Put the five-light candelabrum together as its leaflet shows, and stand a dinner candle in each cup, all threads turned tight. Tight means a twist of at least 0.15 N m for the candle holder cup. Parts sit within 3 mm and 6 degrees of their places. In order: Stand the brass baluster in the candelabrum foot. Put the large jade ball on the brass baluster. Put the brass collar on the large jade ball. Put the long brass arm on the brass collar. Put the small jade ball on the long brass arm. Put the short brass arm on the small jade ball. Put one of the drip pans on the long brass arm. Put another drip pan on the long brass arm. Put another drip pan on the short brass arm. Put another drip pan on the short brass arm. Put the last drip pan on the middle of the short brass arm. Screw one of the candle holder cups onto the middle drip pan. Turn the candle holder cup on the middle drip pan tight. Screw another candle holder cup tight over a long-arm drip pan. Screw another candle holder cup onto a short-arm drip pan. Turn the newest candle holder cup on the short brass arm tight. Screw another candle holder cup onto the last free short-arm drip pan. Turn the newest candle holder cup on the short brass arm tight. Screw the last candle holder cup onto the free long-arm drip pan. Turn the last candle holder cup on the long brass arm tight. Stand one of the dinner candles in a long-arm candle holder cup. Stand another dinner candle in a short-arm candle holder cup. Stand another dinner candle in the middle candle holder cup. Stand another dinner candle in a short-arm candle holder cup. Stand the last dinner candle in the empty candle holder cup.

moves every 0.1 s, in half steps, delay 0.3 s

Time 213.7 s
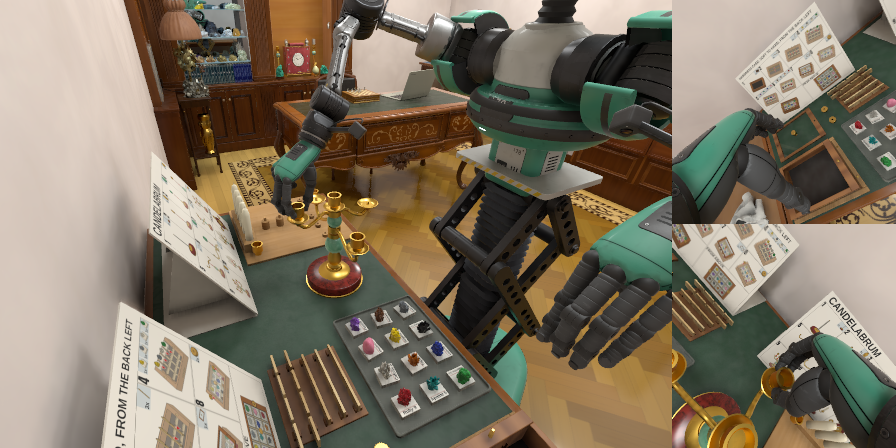C532 R480587406501600499413500450021t515530624i524566625m506566625r490543556l478542550e516504493 L564565310500600500592500539096t515512623i521394624m504394625r487393622l472396602e669532333

R501500496501620501500t501510497i498494498m499495498e514548403 Le500500500
R500500497501618501500t502509498i499495499
R499500499503616500500
R500500497503606500500t503511497
R499498496500596500500e541566416
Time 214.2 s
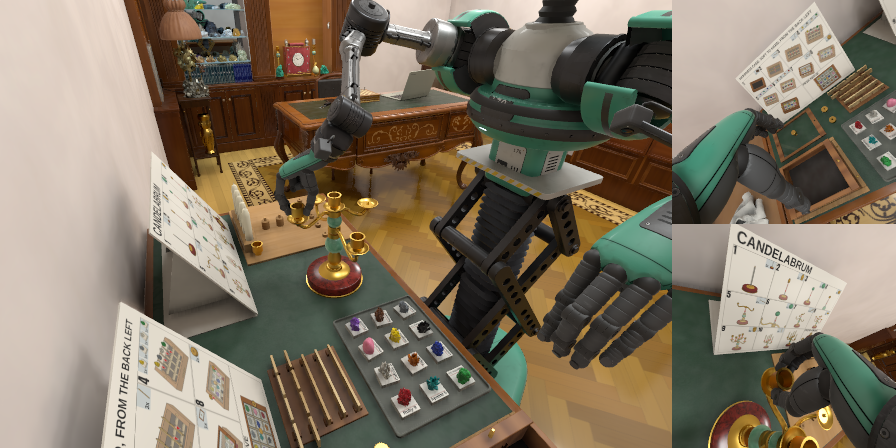C532 R480588405500600499413501549022t514529624i523566625m506566625r490543556l478542550e518513470 L564565310500600500592500539096t515512623i521394624m504394625r487393622l472396602e669532333

R500498497499578501500
R501500501500546500500t503509498i499494498m500493498
hold
hold
R501500499t502511497i499493498
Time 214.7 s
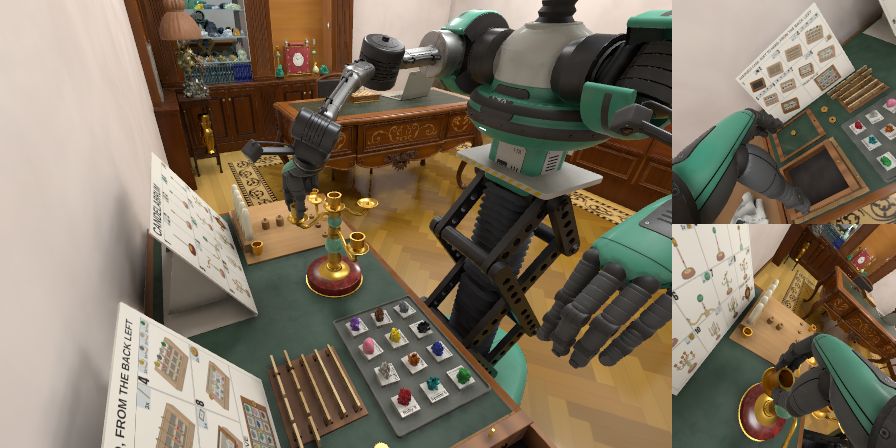C532 R479588405500600499475501597022t514530624i523566625m506567625r490543556l478542550e527526453 L564565310500600500592500539096t515512623i521394624m504394625r487393622l472396602e669532333

hold
hold
R500498500500494500500t501506499i499496499m500496499e493504507
R500498500500486500500t500501500i500499500m500499500e487504521
R500498500500464500500t500499500i500501500m500501500e472502543
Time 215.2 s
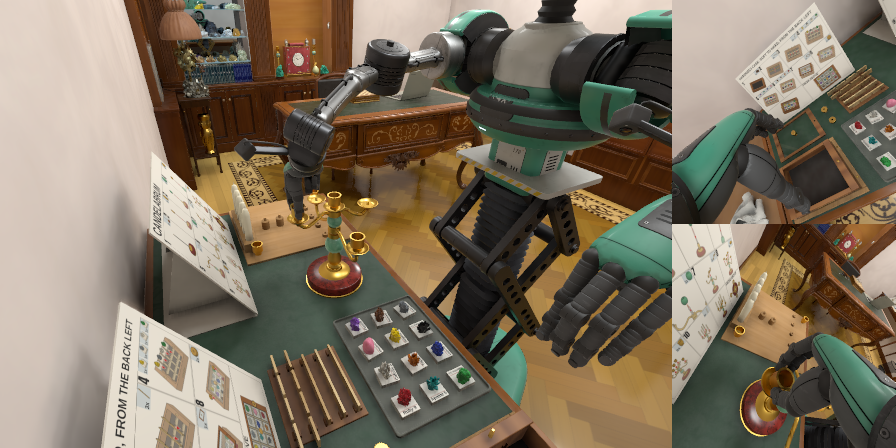C532 R479588405500600499478501598021t515530624i524566625m506566625r490543556l478542550e528526452 L564565310500600500592500539096t515512623i521394624m504394625r487393622l472396602e669532333

R500498500500442500500t500499500i500501500m500502500
R499498501499416501500t500498500i500502500m500502500e455490583
R500496500497400500500
R501498501499390499500
R503500503500388500500i500499500e470474598
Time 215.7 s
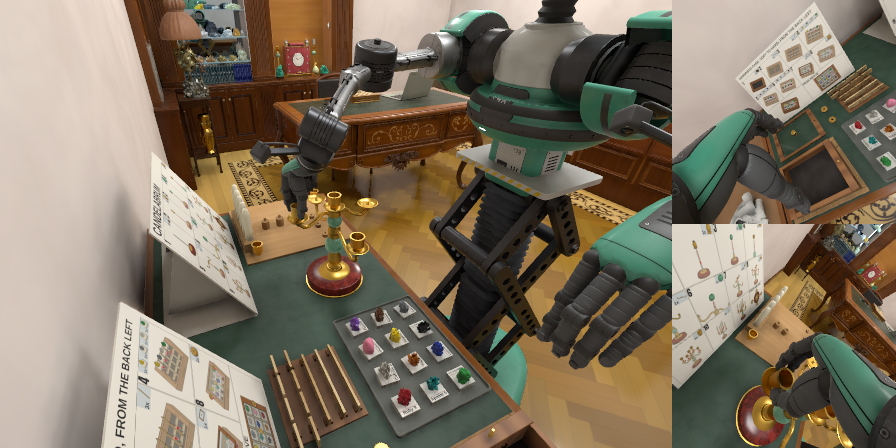C532 R479588405500600499442500581026t516528624i524568625m506569626r490543556l478542550e520525464 L564565310500600500592500539096t515512623i521394624m504394625r487393622l472396602e669532333

R504500501500388500500t500499500
R503500500500388500500e486484600
R503498500499388499500r500499501l500500501
R503498500499390499500t499499500i500501500r500498503l501499503e500490589
R500498500499394499500r500499503
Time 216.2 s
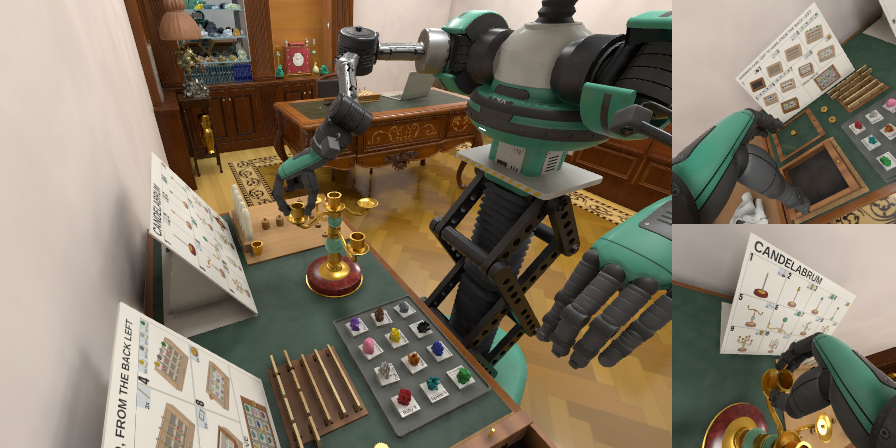C532 R480587405500600500400500497028t516526624i524568625m506569626r490543556l478542550e513520489 L564565310500600500592500539096t515512623i521394624m504394625r487393622l472396602e669532333

R499498501499400499500m501500499r500499506l501498505
R499502501499408499500t500499500r500499505l500499503
R496500501497416500500r500500504l501498503
R494500500497420500500r500500502l501499503
R497502500500418500500r500500502
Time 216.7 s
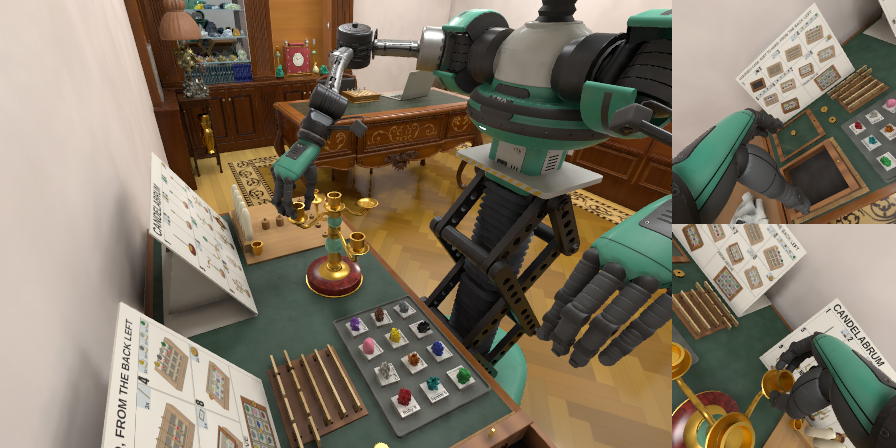C532 R480587405500600500441500419029t515525624i524569625m506569625r490541562l478540556e514520506 L564565310500600500592500539096t515512623i521394624m504394625r487393622l472396602e669532333

R501500496500416500500e499556473
R503500497500412500500r500499501l500501501e501566458
R500502500500402500500
R499502501500394500500
R499500499500398500500
